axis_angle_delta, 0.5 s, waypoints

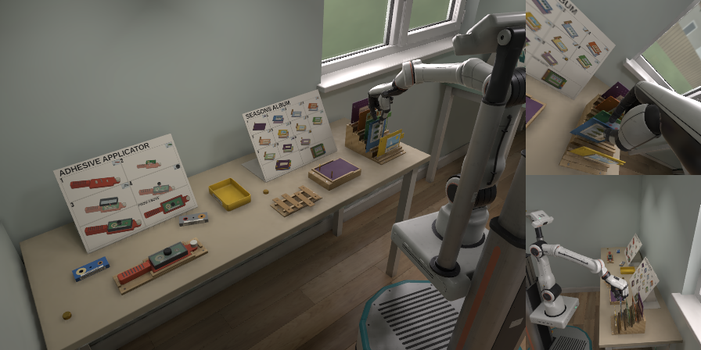R 599 5 194, 11 -11 -99, 98 15 9, 5, tips 21 48 176, 22 85 178, 9 62 105, -14 57 94, -30 55 85. Base. Camera -716 944 924, 80 -25 -54, -32 -95 -4

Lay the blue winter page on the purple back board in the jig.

position: 1.3 -3.9 -0.3; rotation: 0.95 0.25 0.17 33.3; thumb: -0.1 0.0 0.0; index: 0.0 0.0 -0.1; middle: 0.0 0.0 0.0; ring: 0.0 0.0 0.0; little: 0.0 0.0 0.0
base: 0.0 0.0 0.0
